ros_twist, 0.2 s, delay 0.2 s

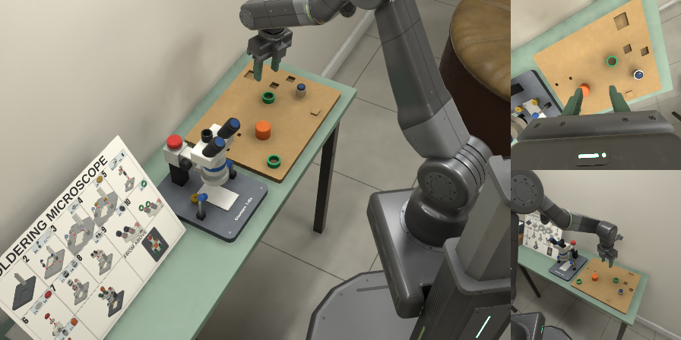R 525 326 166, 6 8 -100, 56 -83 -4, 50. Base. Camera -688 505 1236, 63 -8 -77, -13 -99 -1

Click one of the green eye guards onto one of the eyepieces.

twist: {linear: {x: 0.101, y: -0.029, z: -0.202}, angular: {x: -0.11, y: 0.07, z: 0.01}}
gripper: {position: 0.050}
cmd_vel: {linear: {x: 0.000, y: 0.000}, angular: {z: 0.00}}
